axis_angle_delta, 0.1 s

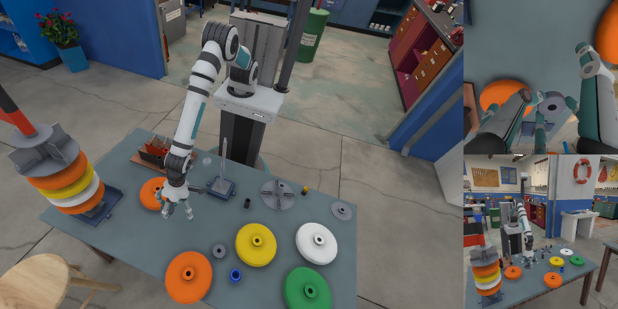R 666 -39 116, 12 -9 -99, 79 -60 15, 52, tips 0 1 142, 89 -29 145, 33 41 146, -30 38 146, -89 -29 145. Base. Camera 1009 274 913, -65 -19 -74, -37 93 8

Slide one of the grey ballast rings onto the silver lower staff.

position: -2.0 -0.1 3.1; rotation: 0.00 0.01 1.00 9.5; gripper: 3.7; thumb: 0.1 0.6 -0.4; index: 0.0 0.0 0.0; middle: -2.0 -1.1 -0.5; ring: 1.8 -0.7 -0.5; little: -0.1 -0.1 0.0
base: 0.0 0.0 0.0
